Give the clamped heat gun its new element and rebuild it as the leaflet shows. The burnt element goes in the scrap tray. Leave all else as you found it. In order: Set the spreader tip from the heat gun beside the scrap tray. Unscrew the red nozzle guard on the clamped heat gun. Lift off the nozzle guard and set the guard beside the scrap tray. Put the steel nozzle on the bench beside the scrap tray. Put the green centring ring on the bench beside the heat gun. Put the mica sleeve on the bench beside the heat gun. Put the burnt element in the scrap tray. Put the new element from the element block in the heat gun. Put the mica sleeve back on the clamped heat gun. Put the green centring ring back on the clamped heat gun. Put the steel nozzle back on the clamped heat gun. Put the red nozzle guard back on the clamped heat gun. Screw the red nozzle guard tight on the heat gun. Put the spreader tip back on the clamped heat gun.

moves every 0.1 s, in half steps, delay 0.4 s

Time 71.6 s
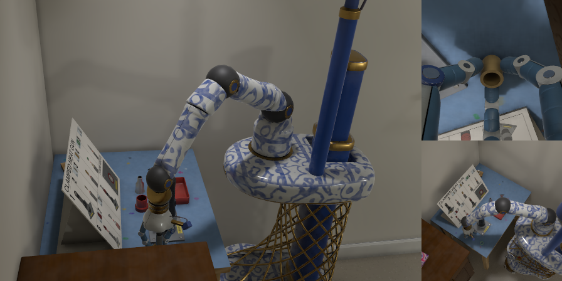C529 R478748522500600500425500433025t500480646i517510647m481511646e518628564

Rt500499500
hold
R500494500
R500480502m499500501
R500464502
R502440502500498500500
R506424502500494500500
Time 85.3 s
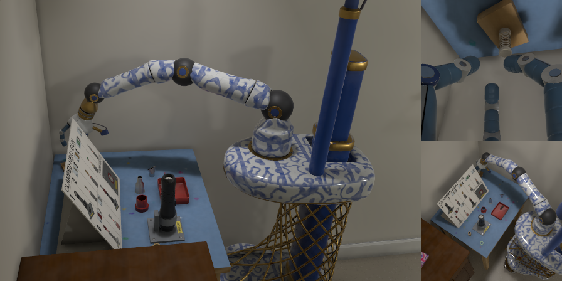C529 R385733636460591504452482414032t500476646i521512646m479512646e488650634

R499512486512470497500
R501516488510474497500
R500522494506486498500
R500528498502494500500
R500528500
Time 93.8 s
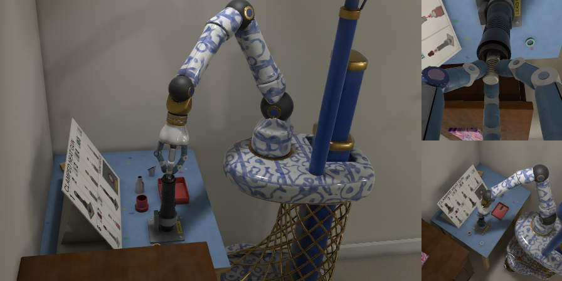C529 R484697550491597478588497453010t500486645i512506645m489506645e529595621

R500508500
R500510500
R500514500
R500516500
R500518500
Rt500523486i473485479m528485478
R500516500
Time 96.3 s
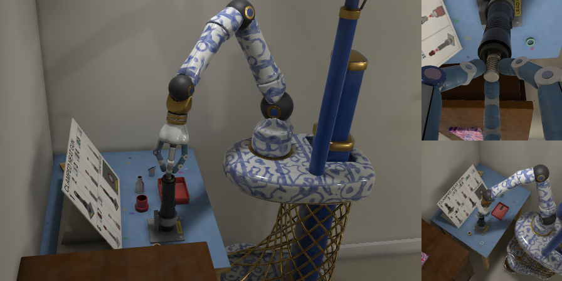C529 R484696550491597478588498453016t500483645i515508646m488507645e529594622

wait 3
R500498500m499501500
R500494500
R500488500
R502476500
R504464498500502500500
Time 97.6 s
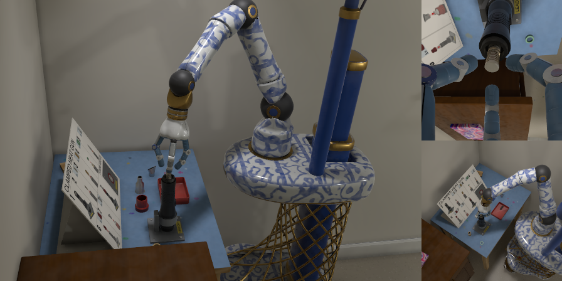C529 R484691550491597478588498453037t500474646i523513647m477514646e532593622

R555540432501568484500
R521560435501574482500
R494574439503580484500
R466582449505584486500
R447584462505588488500
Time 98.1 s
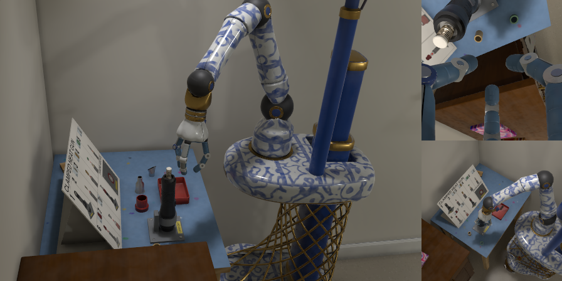C529 R499688539492598483565492424037t500474646i523513647m477514646e540590613

R436586473505588490500
R431586481505584492500
R431588487504578494500
R436590491504570496500
R450586496504558498500
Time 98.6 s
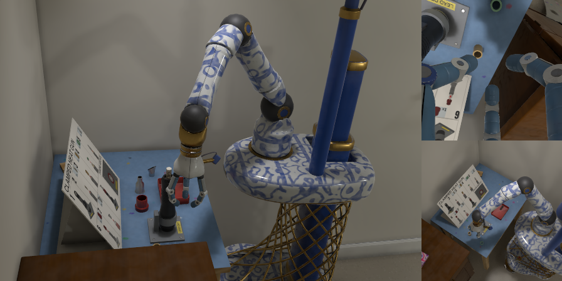C529 R496707525497600492496492400037t500474646i523513647m477514646e524601594

R466578497502544500500
R482558501500528502500
R492542501500514502500
R496522502
hold
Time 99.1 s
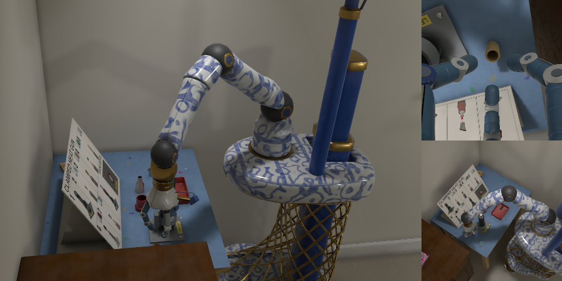C529 R480731522500600500435500424037t500474646i523513647m477514646e513619579

hold
hold
hold
hold
R500512500500502500500
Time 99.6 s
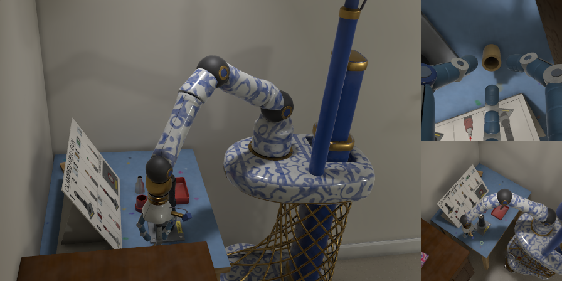C529 R478740522500600500425500433037t500474646i523513647m477514646e511625575

R500526500
R500532498
R500530500
R500520500
hold
hold
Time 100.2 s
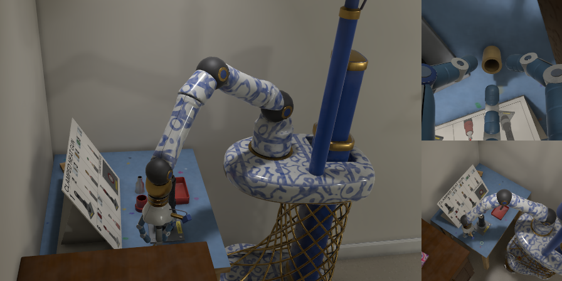C529 R478743522500600500425500434037t500474646i523513647m477514646e510627574

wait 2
Rt500502500i497498499m502499500
Rt500504500i495497499m504497500
Ri495497500
Rt500504500m504497500
Rt500504500i497498500m504498500
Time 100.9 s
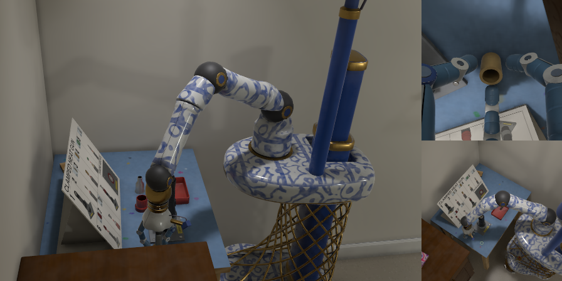C529 R478747522500600500425500434037t500474646i523513647m477514646e509629573

Rt500504500i496497500m504498500
Rt500504500i496497500m504498500
Rt500499500i500499500m504497500
Rt500502499i496498498m503498498
Rt500506497i492496495m507496496
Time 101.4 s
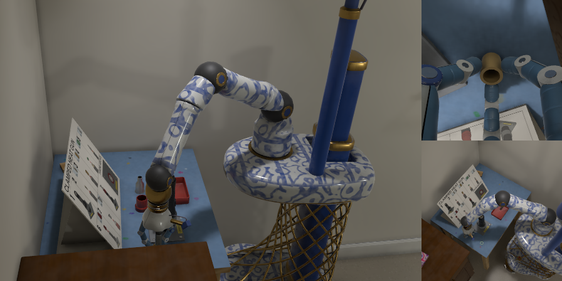C529 R478747522500600500425500434025t500480646i517510647m482510646e509629573

R502496500t500508497i490495495m508496495
R502482500500498500500t500506498i493496497m506497497
R502462500
R504438502500494500500
R508418505500490498500
R514404507500486498500i493495497m507497497
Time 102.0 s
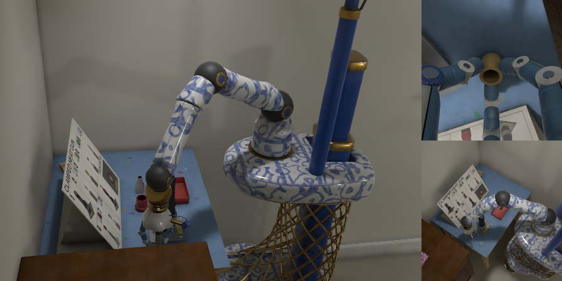C529 R478747522500600500425500434021t500481646i515509646m484509646e509629573

R517400511500482500500t500506497i492494495m508496496
R525400514502480500500t500507497i491493495m509495496
R529402518502480498500t500508497i490493495m510495496e531448544
R528404522502478498500
R528404528502478498500i491494495
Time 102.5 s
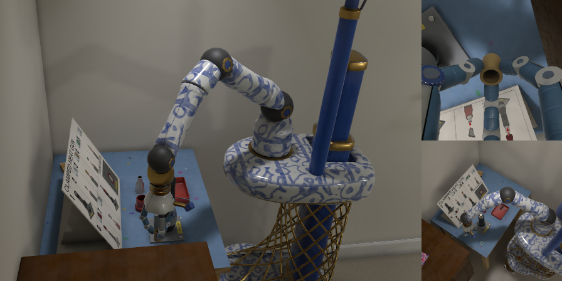C529 R479730522500600500430499429021t500481646i516509646m484509646e514618579

R530406534502478498500
R527406542500478498500
R516414553500478498500
R506420561502480498500
R489438565502482498500
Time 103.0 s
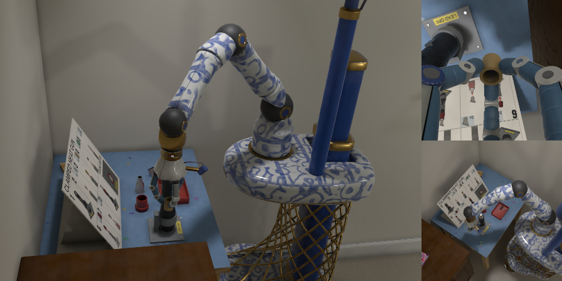C529 R487704527499600500445499417020t500481646i515509646m484509646e523604590

R475460566502486498500
R468490556502490498500
R469514540502492498500
R478526520
R491528509502498500500
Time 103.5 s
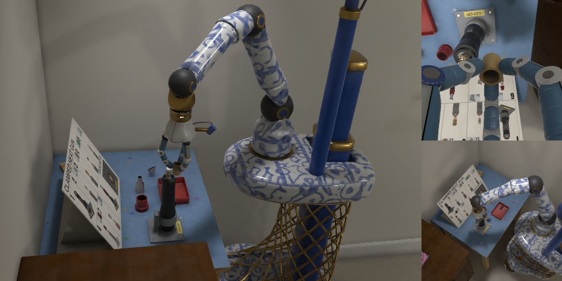C529 R490683541499600499461499408020t500481646i515509646m484509646e536593603

R498518502
R500506500
hold
hold
R502500500502500502500
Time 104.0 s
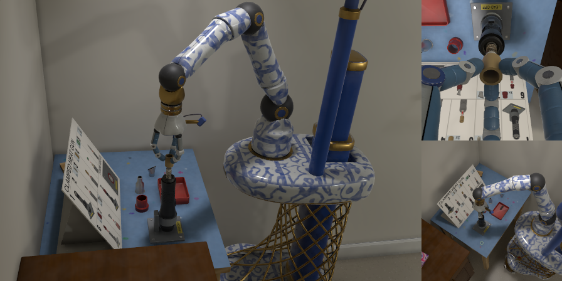C529 R483685550500600500467500406020t500481646i515509646m484509646e535593606

R502504498502500504500
R500510498
R500516500
R500524500
R500528500
R500530500
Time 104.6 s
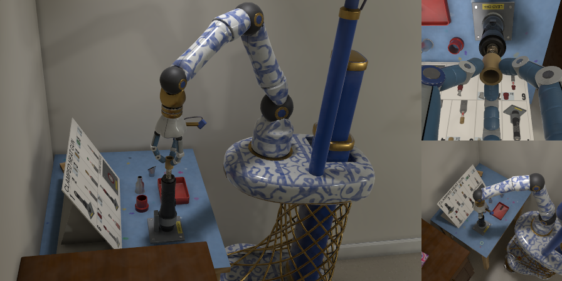C529 R484687550499600501467501406020t500481646i515509646m484509646e535593606

R500530500
R500526500t500508496i492493496m510495495
R500522500
hold
R500502500t500507497i493495496m508496496
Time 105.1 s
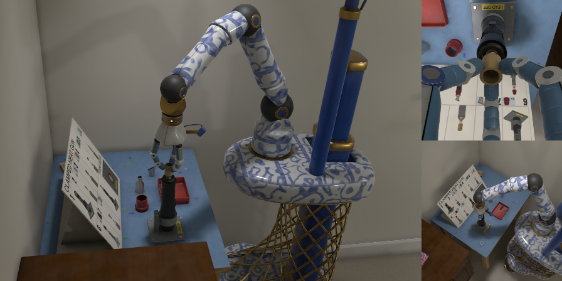C529 R484693550499600501467501406020t500481646i515509646m484509646e532594605

Rt500506498i494495497m507497497
Ri494496497m506497497
Rt500504498i496497498m505498498
Rt500502499i498499499m502499499
Rt500499500i501500500m499500500
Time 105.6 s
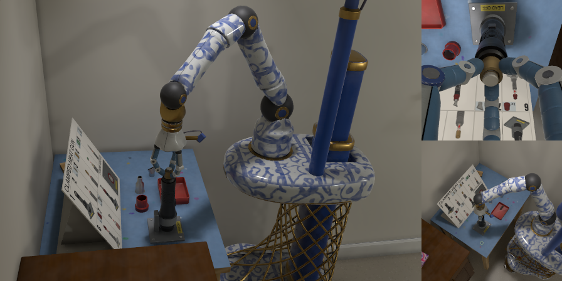C529 R484697550499600501467501406020t500481646i516509646m484509646e531595604

Rt500499500i501500500
Rt500498500i502501500m499501500
Rt500498500i502501500m498501500
Rt500494500i505503500m495503500
Rt500495500i505503500m495503500
Ri504503500
Rm497502500
hold
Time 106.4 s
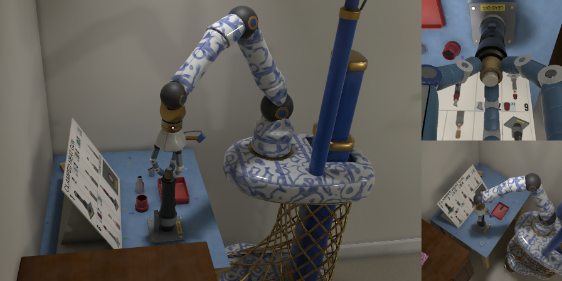C529 R484698550498600501467501406026t500478646i518510646m482510646e531595604

R500498502t500499500
R500494502
R500480500
R500464498
R504450496
R511446493
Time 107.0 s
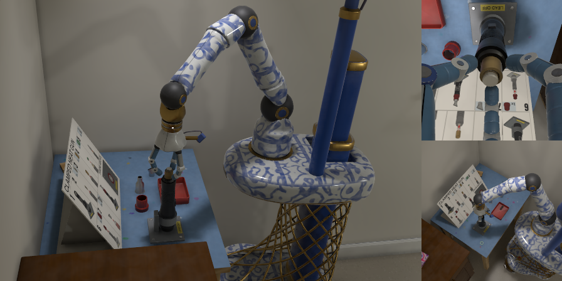C529 R484697550498600501467501406037t500474646i523513646m477514646e531595604

R524460480
R539486465
R550518452
R556548446
R556570446498498498500
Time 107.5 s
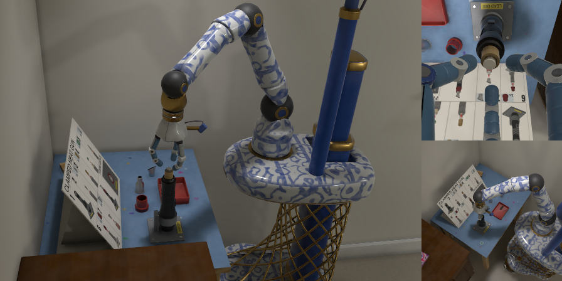C529 R484688549498600501467500406038t500473646i523513646m476514646e535593605

R550582452
R541590461
R532594468
R528600474
R522604478
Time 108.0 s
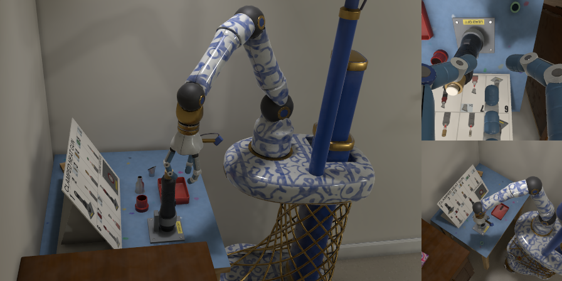C529 R497694537499600501468501405038t500473646i523513646m476514646e534594599

R517604483498498500500
R513602487496498500500
R507592492
R502578496
R500560500
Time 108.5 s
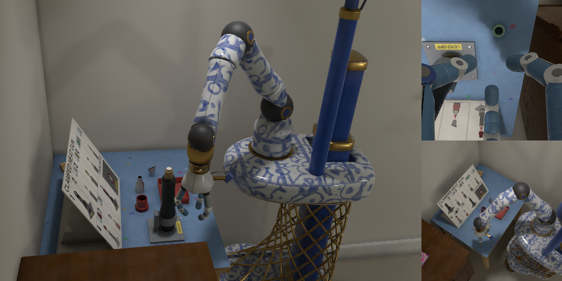C529 R506720529499600501468501405038t500473646i523513646m476514646e526604586

R500542502
R500520502
R500506500
hold
hold
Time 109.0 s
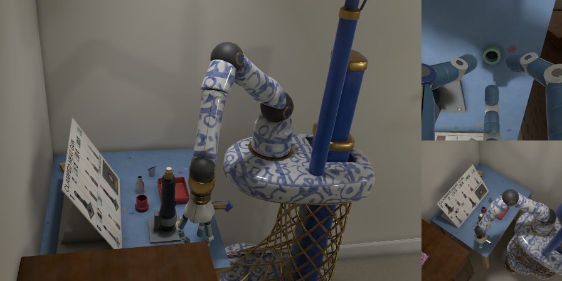C529 R508743527500600500468500405038t500473646i523513646m476514646e520615575

hold
hold
hold
R500498502
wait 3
R500510500
R500520500
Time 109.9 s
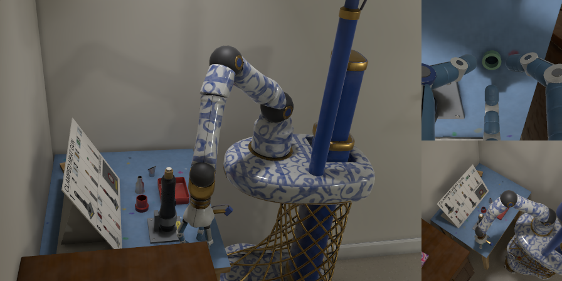C529 R508745527499600500468500405038t500473646i523513646m476514646e520617574

R500524500
R500522498
R500520498
R500516500
R500508502
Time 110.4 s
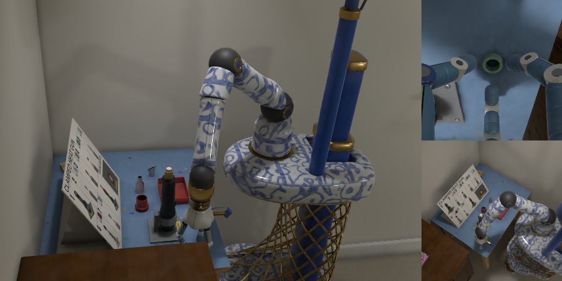C529 R508748527500600500468500405038t500473646i523513646m476514646e519618573

hold
hold
Rt500502501i499499501m502499501
Rt500504500i497498500m504498500
hold
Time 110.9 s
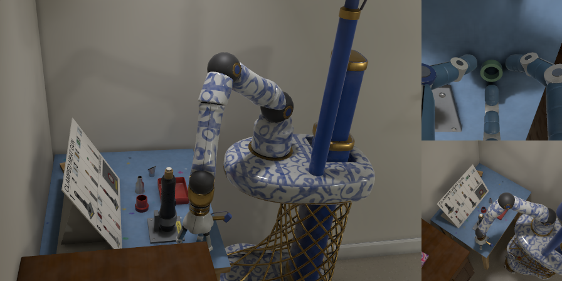C529 R508752527500600500468500405038t500473646i523513646m476514646e518621570

R500504500t500505500i496497500m505497500
Rt500504500i496498500m504497500
Rt500504500m504497500
Rt500505500i496498500m505497500
Ri496498500m505497500
Rt500502500i496498500m502499500
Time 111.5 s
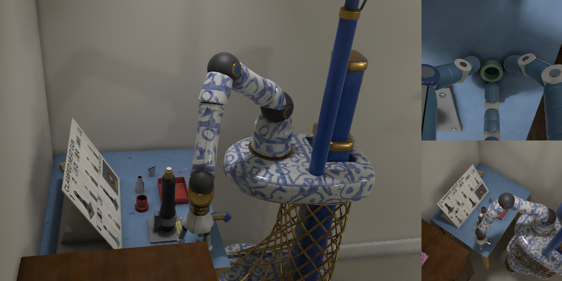C529 R508752527500600500468500405030t500477646i520512646m481511647e518621570

Rt500502499i497498499m504498498
Rt500506497i493496496m508496495
Rt500509495i489494494m512494493
R500500500t500509496m511494494
R498482500m509494495e495492514
R498458502e498476526
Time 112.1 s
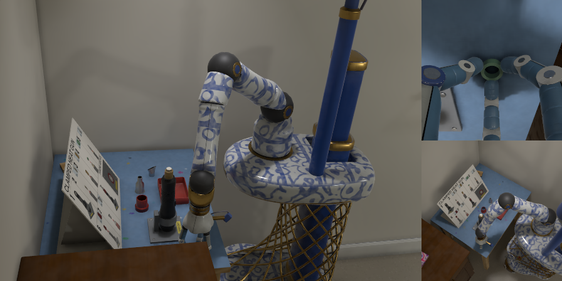C529 R508751527499600500468500405023t500480647i517510647m484509647e519621570

R498430504e509458537
R498410504
R496394506
R493390508
R489388513502502498500
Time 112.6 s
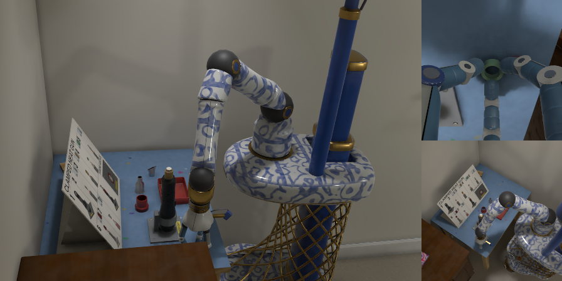C529 R507748527499600500468500405020t500481646i517510646m486508646e518618573

R483390517
R476392522
R472394526
R465400534
R457408543i490493495m509496496
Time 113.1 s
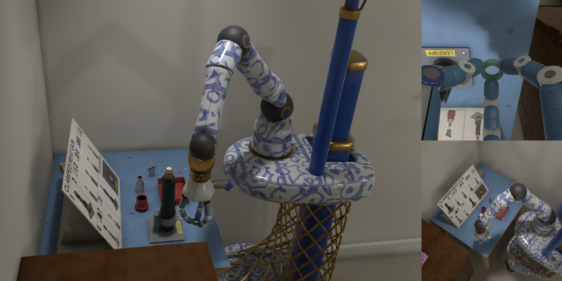C529 R506721529499600499468499405020t500481646i517510646m485508646e525604587

R444422554
R435440561
R437472560
R448500550
R466520532
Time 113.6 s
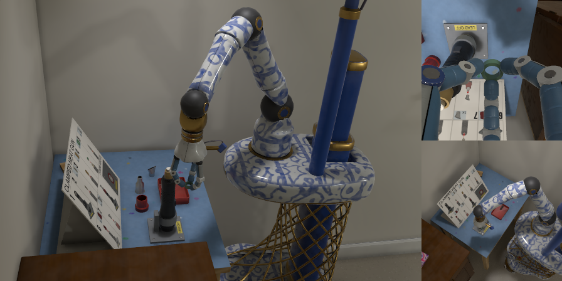C529 R498694537499600499468499405020t500481646i517510646m485508646e534594600

R485526515
R496518504
hold
hold
hold
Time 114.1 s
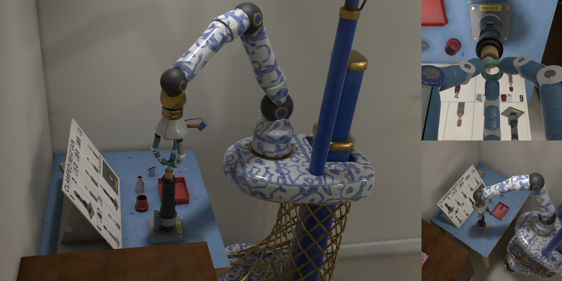C529 R484689550500600499468500405020t500481646i517509646m486509646e533593606

R500502500498500498500m508494496
R498504500498500494500
R498508500
R498512500
R500512500
R500510500
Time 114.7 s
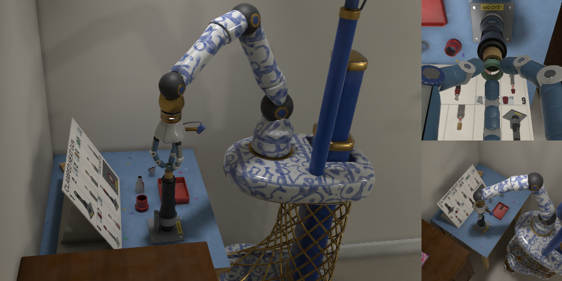C529 R483691550500600499468500405020t500481646i517509646m486509646e532594606

R500506500
hold
hold
R500502500t500504498i494497497m504497498
Rt500499500i499500500m501500500
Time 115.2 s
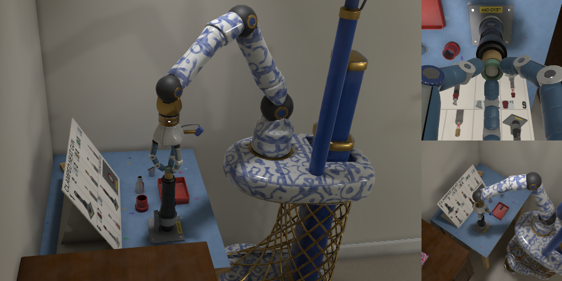C529 R483694550503600499468500405020t500481646i517509646m485508646e530595605

Ri501500500m499500500
Rt500498500i502501500m499501500
Rt500498500i502501500m498501500
Rt500497500i502501500m497502500
Rt500492500i507504500m491505500
Rt500492500m491505500
hold
Ri503502500
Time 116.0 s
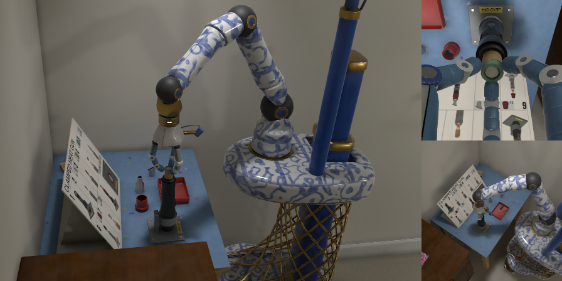C529 R483694550503600499468500405026t500479646i519511646m484509646e530595605

Rm498501500
hold
R500498500
hold
R500488500
R500472502
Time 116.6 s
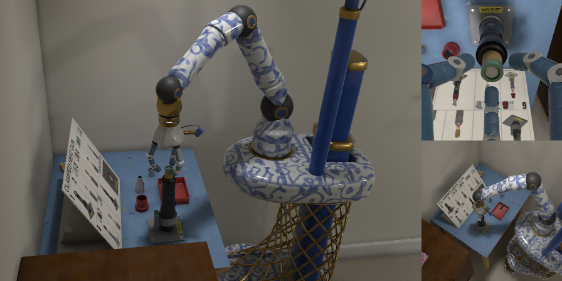C529 R483694550502600499468500405044t500470646i526515646m474515646e530595605

R497460510
R488458523
R475468544
R461486567
R452508585
R449524588
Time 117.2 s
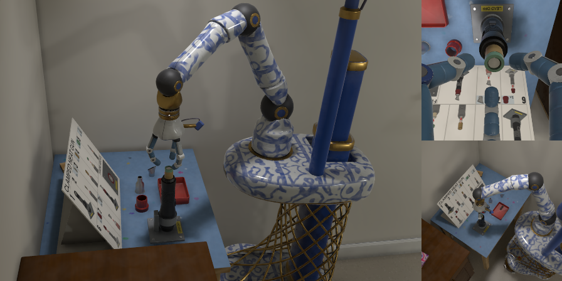C529 R483688552502600499468500405044t500470646i526515646m474515646e532594606

R451538589502500502500
R454546585
R456554581
R456560577e460522531
R459568571502500502500
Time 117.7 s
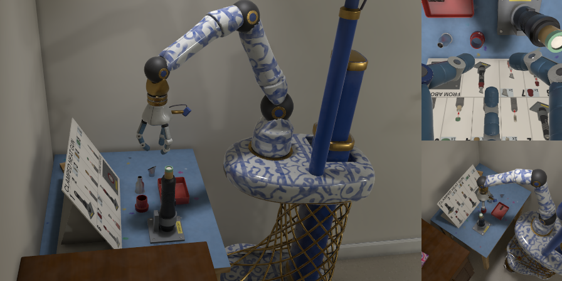C529 R471688571502600499468499405044t500470646i526515646m474515646e532593613

R463576565
R468586556
R472592548
R479590535
R488582521502498504500
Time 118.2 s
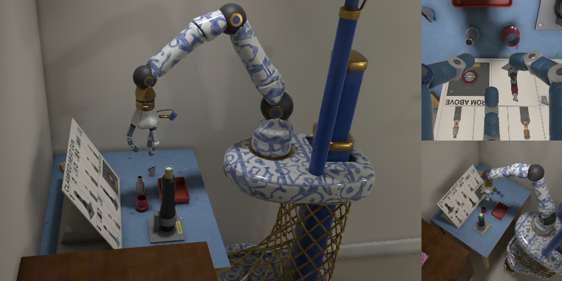C529 R460704591501600499468500405044t500470646i526515646m474515646e523598620

R495568510
R498550502
R500530500
R500512500
R500502500
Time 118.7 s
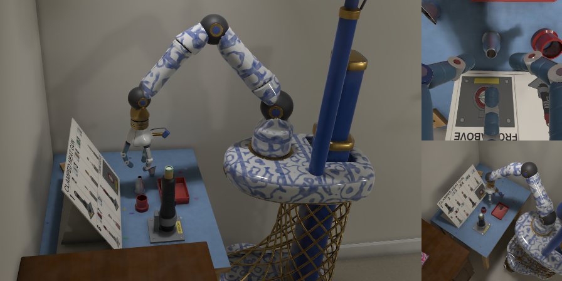C529 R455727601501600500469500405044t500470646i526515646m474515646e510608624

hold
hold
R500510498
R500522498
R500534500
R500540500
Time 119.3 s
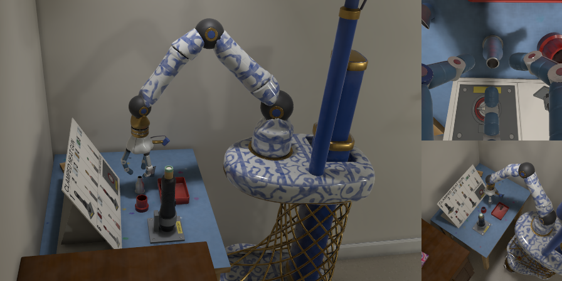C529 R455733601500600500469500405044t500470646i526515646m474515646e507612623

R500542498
R500544500
R500538500
R500530500
R500518500
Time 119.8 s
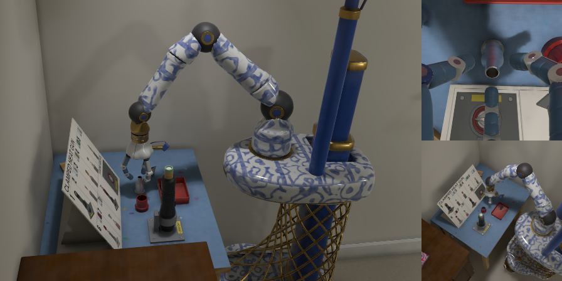C529 R454739601500600500469500405044t500470646i526515646m474515646e504615623

hold
hold
hold
Rt500504500i496498500m504498500
hold
